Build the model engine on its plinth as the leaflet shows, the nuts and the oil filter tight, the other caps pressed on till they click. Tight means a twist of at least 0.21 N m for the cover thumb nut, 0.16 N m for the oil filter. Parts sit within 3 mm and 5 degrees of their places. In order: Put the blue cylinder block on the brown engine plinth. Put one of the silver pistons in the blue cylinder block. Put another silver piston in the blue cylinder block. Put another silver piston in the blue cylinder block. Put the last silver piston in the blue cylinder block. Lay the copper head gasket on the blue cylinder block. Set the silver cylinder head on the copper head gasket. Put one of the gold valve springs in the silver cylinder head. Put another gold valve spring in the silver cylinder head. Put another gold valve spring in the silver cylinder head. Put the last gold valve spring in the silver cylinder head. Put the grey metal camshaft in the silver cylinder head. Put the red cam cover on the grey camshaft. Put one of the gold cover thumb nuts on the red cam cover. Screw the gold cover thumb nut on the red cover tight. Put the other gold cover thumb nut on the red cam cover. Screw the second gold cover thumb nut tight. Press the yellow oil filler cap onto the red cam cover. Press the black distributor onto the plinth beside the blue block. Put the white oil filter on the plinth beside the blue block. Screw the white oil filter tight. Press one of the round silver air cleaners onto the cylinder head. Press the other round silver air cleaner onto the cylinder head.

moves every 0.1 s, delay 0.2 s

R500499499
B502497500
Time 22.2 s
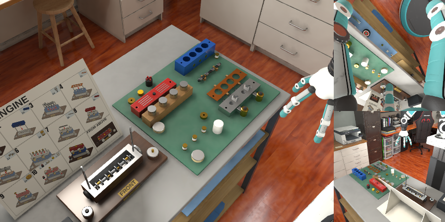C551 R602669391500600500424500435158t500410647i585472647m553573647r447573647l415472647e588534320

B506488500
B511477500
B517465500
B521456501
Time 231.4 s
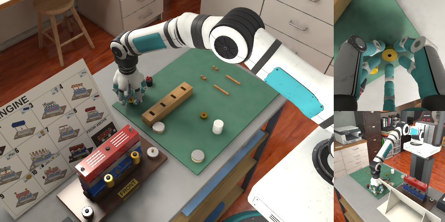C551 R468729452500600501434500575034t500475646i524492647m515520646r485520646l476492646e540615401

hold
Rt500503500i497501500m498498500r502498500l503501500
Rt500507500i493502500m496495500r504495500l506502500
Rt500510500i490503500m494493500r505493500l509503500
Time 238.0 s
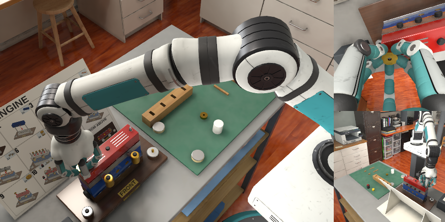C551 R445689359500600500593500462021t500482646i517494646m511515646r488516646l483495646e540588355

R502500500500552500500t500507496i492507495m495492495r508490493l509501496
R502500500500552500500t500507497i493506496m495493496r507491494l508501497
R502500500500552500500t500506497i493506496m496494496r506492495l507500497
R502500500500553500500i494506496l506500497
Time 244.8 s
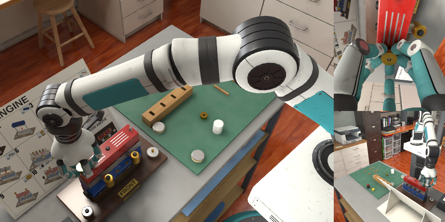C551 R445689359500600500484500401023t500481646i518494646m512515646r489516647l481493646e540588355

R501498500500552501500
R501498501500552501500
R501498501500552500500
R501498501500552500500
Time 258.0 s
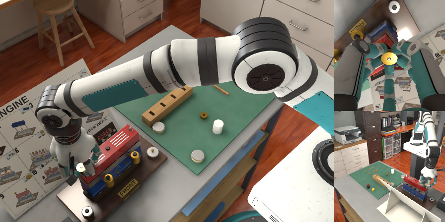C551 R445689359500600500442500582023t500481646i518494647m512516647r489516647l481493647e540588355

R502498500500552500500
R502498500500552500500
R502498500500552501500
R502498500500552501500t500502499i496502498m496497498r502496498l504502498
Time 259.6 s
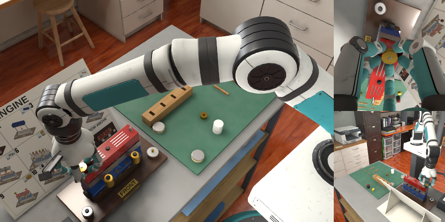C551 R445689359500600500463500593030t500477646i522493647m514519647r487519647l478492646e540588355

R502499500500448500500
R502499500500448500500
R502499500500448500500
R502498500500448500500
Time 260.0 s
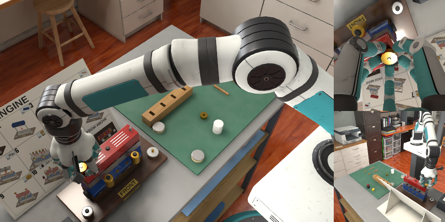C551 R445689359500600500408500540031t500477646i522492647m514519647r486519647l478492646e540588355

R501498500500448500500
R501499500500448500500
R502499500500448500500
R502499500500448500500
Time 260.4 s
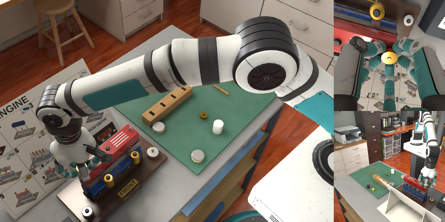C551 R445689359500600500411500455031t500477646i522492647m514519647r486519647l478492646e540588355

R502498500500448500500
R501499500500448500500
R501499500500448500500
R502499499500448500500
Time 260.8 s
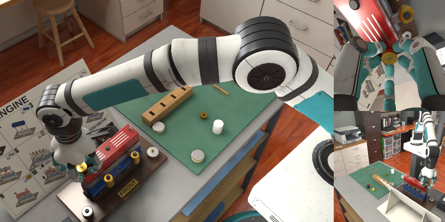C551 R445689359500600500459500409031t500477646i522492647m514519647r486519647l478492646e540588355

R502498499500447500500
R502498500500447501500
R502499500500448501500
R502499500500448500500t500503500i497501500m497497500r502497500l503502500
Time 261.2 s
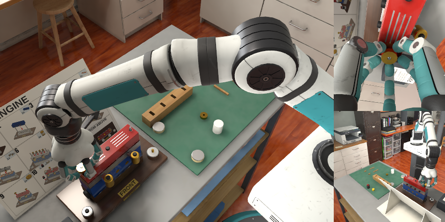C551 R445689359500600500536500407031t500477646i522492647m514519647r486519647l478492646e540588355

R501499500501448500500t500504500i495502500m496496500r503495500l504502500
R501499500500455500500t500504500i495502500m496495500l504502500
R502499500500474500500t500504501i495502500r501498500l505502500
R502499500t500502499i495501497m498495497r504496497l504501498
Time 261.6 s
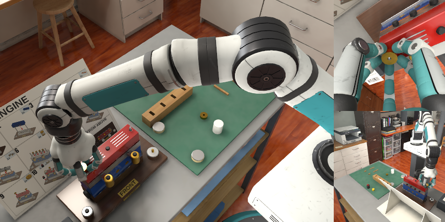C551 R445689359500600500591500459024t500480647i519494648m511516648r487516648l481494647e540588355

Rt500504497i493502495m497494495r506494495l506502496
Ri494502496m497494496r506495496
R502498500500506500500l505502497
R502498500500526500500
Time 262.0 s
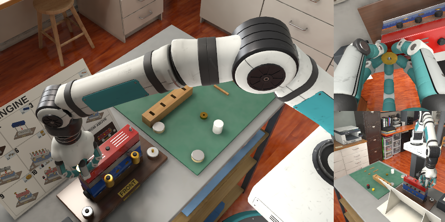C551 R445689359500600500592500462023t500480646i519494646m511516646r488515647l482494646e540588355

R501498500500544501500
R502498500500551501500
R502498500500552500500
R502498500500552500500i494504497m496496497r504495497l505500498
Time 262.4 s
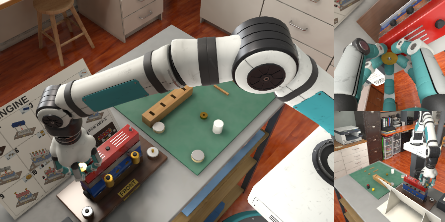C551 R445689359499600500559501419023t500481646i519493647m512515646r489516647l482495646e540588355

R502498500500552500500
R502498500500552500500
R502498500500552500500
R502498500500552500500l506499497
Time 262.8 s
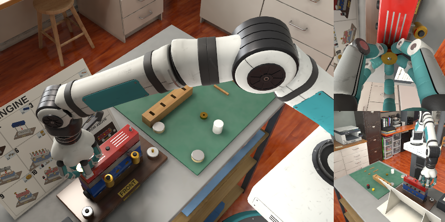C551 R445689359500600500485500401023t500481646i519493647m511516646r488516647l482495646e540588355

R502498500500552500500
R502498500500552501500
R502498500500553501500
R502498500500553500500
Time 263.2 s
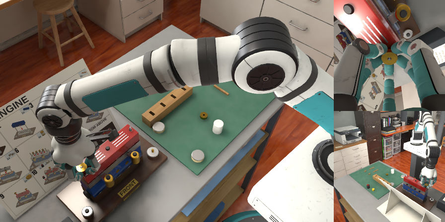C551 R445690359500600500420500440023t500481646i519493647m511516646r488516647l482494646e540588355

R501498500500552500500
R501498500500552500500
R502498500500552501500
R502498500500552501500
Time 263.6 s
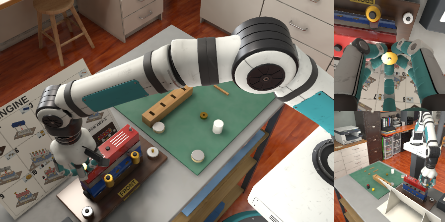C551 R445690359500600501401500514023t500481646i519493647m511516646r488516647l482494646e540588355

R501498500500552500500
R501497500500552500500
R502497500500552501500
R502498500500552501500
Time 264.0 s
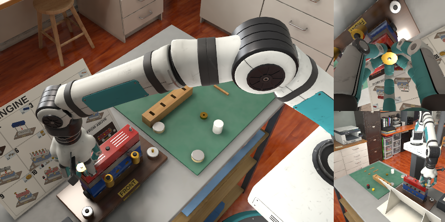C551 R445690359500600501447500585023t500481646i519493647m511516646r488516647l482494646e540588355

R501498500500552500500
R501497500500552500500
R501497500500553501500
R502497500500553501500t500503499i495504498m497497499r503496498l504499499
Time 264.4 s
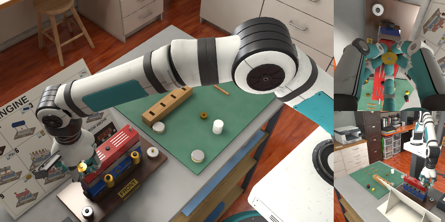C551 R445690359500600500512500599023t500481646i519493647m511516646r488516647l482494646e540588355

R502497500500552501500t500501499i498502499m499499499r501499499l502500499
R501498500500551500500t500499500i500501500m500501500r499500500l500499500
R501498500500525500500i501500500
R502498500500484500500t500499500m500501500r499500500l500499500
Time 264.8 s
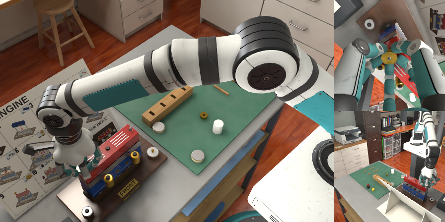C551 R445689359500600500582500558025t500480646i519493647m512516647r487517647l480494647e540588355

R502499500500457500500t500499500i502500500m501501500r500501500l500499500
R502499500500448500500t500498500m501501500r500502500l499500500
R502499500500447500500
R502499499500448500500
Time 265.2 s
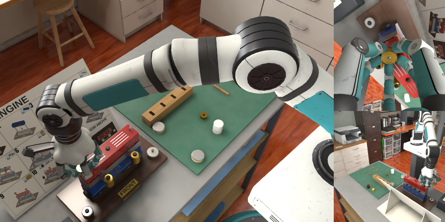C551 R445689359500600500533500594028t500478646i521493647m513517647r487518647l480493647e540588355

R502499499500448500500
R501499500500448500500i501500500m501501500
R501499501500448500500l499500500
R502499500500448500500
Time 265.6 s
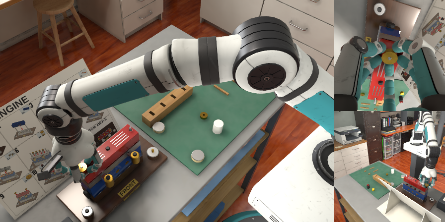C551 R445689359500600500457500591029t500477646i522493647m513518647r487518647l479493647e540588355

R502499500500448500500
R502498500500448500500l499500500
R501499500500448500500
R501499500500448500500
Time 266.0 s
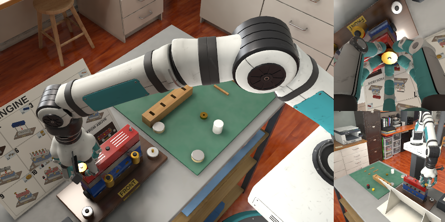C551 R445689359500600500410500543029t500477646i522492647m514519647r487518647l478493647e540588355

R502499500500448500500
R502498500500448500500
R502498499500448500500
R501499499500448500500
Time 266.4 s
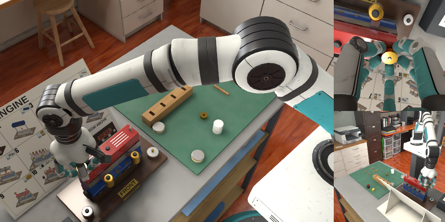C551 R445689359500600500409500458029t500477646i522492647m514519647r487518647l478493647e540588355

R501499500500448500500
R502499500500448500500
R502499500500448501500
R502498500500448501500
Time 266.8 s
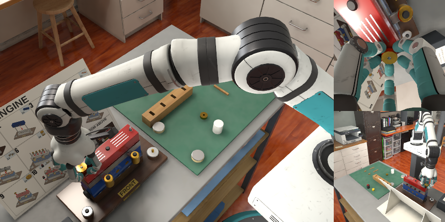C551 R445689359500600500456500410029t500477646i522492647m514519647r487518647l478493647e540588355

R502498500501448500500
R501499500501448500500
R501499499500448500500
R502499500500448500500t500502501i496502500m498498500r502497500l503501500
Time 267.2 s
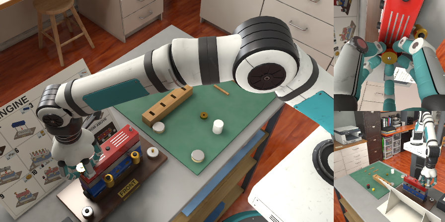C551 R445689359500600500541500409029t500477646i522492647m514519647r487518647l478493647e540588355

R502499500500448500500t500504501i494502500m497496500r503495500l505502500
R502498500500451500500t500505500i494502499m497496500r504495499l505502500
R502499500500469500500t500502499i497501498m499499499r502498498l501500499
Rt500505497i493502496m498495497r505495496l505502497
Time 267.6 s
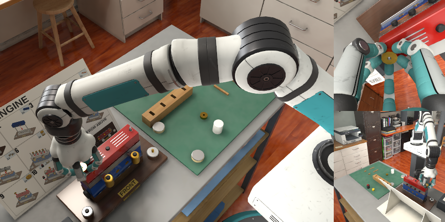C551 R445689359500600500588500453024t500479648i519494648m511517647r488516648l481494647e540588355

Rm498494496l506502496
R501498500m498494497
hold
Rt500505497i492501496m498494497r505494496l505503497
Rt500508496i488503494m495490495r508490494l510504495
Rt500509495i487503493m494489494r508489493l511504494
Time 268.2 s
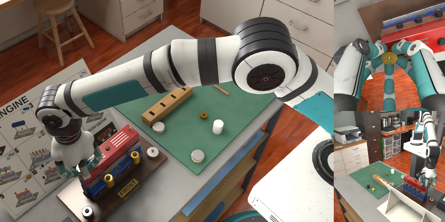C551 R445689359500600500592500462023t500480647i518495647m511516646r488516647l482494646e540588355

hold
R502498500500502501500m495489494
R502498500500516501500
R502497500499531500500
R501497500499537500500
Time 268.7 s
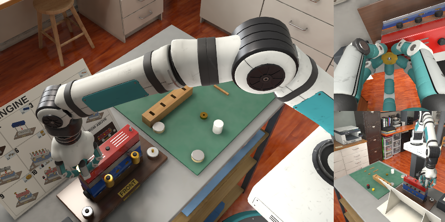C551 R445690359499600500588501453022t500480646i517494646m511515646r489515646l482495646e540588355

R501498500500538500500i487505493
R502497500500539500500t500510495r506488493l511503494
R502497500500539500500i486506492m492489493r506486492l512503493
R502498500500539500500i486507492l513502493
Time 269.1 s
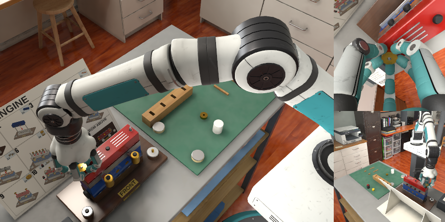C551 R445690359500600500549500413022t500480646i517493646m512515646r490516646l482495646e540588355

R502497500500539500500t500511495r506485492
R502497500500539500500m491489492l514502493
R501497500500539500500t500511494i486508491r506484491
R501497500500539500500m491488492l515501493
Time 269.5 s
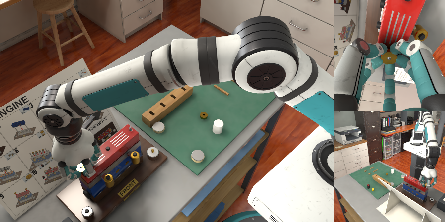C551 R445690359500600500500500400022t500481646i517493646m512515646r490516646l482496646e540588355

R501497500500536500500t500512494i485509491r506483491l515501492
R501497500500523500500t500512493i484510490m489487491r507482490l517501491
Rm489488491
Rr506482490
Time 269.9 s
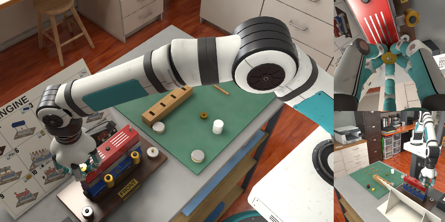C551 R445690359500600500449500414021t500481646i517493646m512514646r490516646l482495646e540588355

Ri484511490m489488491
Rt500510496i488507493m491491494r506487493l513500494
Rt500503499i496503498m497497498r502495498l504500498
Rt500500499i500499500m501500500r500501500l499500500
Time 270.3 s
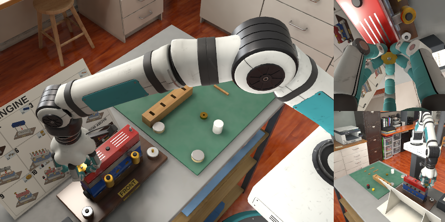C551 R445690359500600500447500415021t500481646i517493646m512514646r490516646l482495646e540588355

R502498500t500500499
Rt500500499i500500499m500500499r499500499
Rt500499499i501500499m500500499r499500499l499500499
Rt500497500i503500500m501502500r498502500l497499500
Rt500496500i504499500m502504500r497503500l496498500
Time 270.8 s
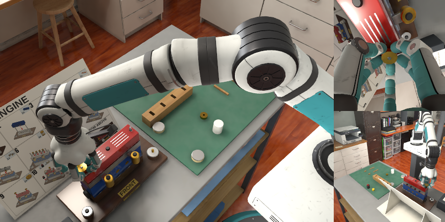C551 R445689359500600500446500416026t500479646i519492647m513516646r489518646l480495646e540588355

Rm502503500l497499500
Ri503500500m501503500r497502500l498499500
Rl498499500
Rt500499501i502501500l499499501
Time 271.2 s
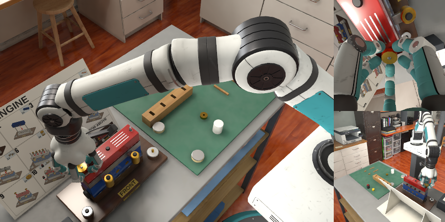C551 R445689359500600500446500416035t500474646i524492647m515520646r485521646l476493646e540588355

Rm500501501l499499501
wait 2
Rt500502500i498501500m499499500r500499500l502500500
Rt500506500i495502500m497496500r502496500l505501500
Rt500509500i492503500m495493500r505493500l508502500
Rt500506500i495502500m497495500r506491500l505502500
Rt500501500i495502500m496495500r503496500l506502500
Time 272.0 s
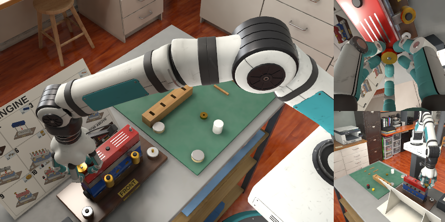C551 R445689359500600500446500416027t500479647i520493647m513518647r487518647l479493647e540588355

Rt500504498i496501498m497496498r502497498l504501498
Rt500510495i489503494m493491494r506491494l510503494
Rt500514493i483506490m490486490r510486490l516505490
Rt500515492i482506489m489484489r512484489l518506489
Rr511484489
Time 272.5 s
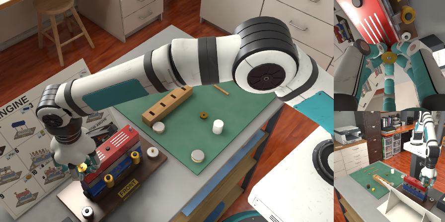C551 R445689359500600500446500416021t500481647i517494647m511515647r489516647l482494647e540588355

R501498500500502501500
R501498500500509501500
R501498500500516500500
R501498500500519500500
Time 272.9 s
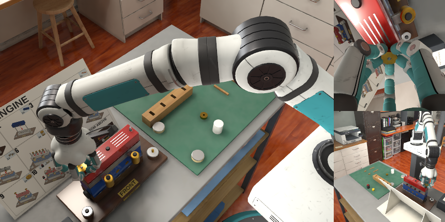C551 R445689359499600500442500419021t500481647i517493646m511514647r489516647l482495646e540588355

R502498500500520500500i484509490m488486489r509483489l518503490
R502498500500521500500i484511489m486487489r508482489l518501490
R502498500500521500500t500513493i484512489m485488489r507482489l519499490
R502498500500520500500i485513489m484489489l519497490
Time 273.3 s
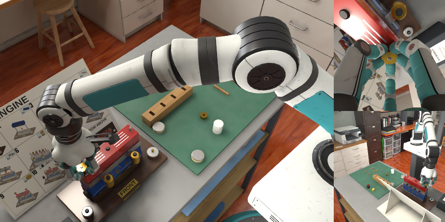C551 R445689359500600500421500439021t500482646i516491646m513513647r491517646l482498646e540588355

R501498500500520500500
R501498500500521500500i485515489m483489489r506481489l519496490
R502498500500520501500
R502498500500512501500i485516489r505481490l520495490
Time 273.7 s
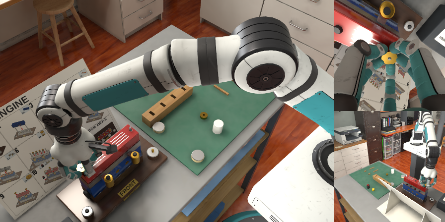C551 R445690359500600500405500469020t500482647i517491646m513513646r491516646l482497646e540588355

R501498500500505500500
Ri486517489m482490489l520494490
hold
Rt500510495i487509492m489490492r505487493l514500493
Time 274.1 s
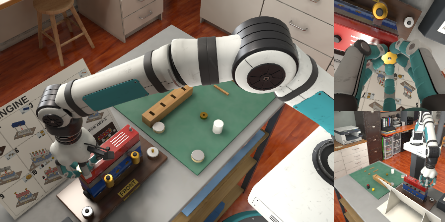C551 R445689359500600500403500475020t500482647i517492646m513513646r489515646l482496646e540588355

Rt500503499i496504498m495497498r502496498l505499498
Rt500499500i500499500m501500500r500501500l499500500
hold
Ri500500499m500501500
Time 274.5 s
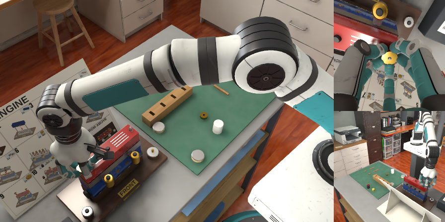C551 R445689359500600500403500476024t500480647i518490647m515514647r489516647l481497647e540588355

Rt500500499i501501499r500501499l500499499
Rt500497499i503501499m501503499r498502499l497498499
Rt500494499i506501500m502506499r496505500l494496500
Rt500494500i507501500m501506500
Rt500497501i504501501r498503501l497498501
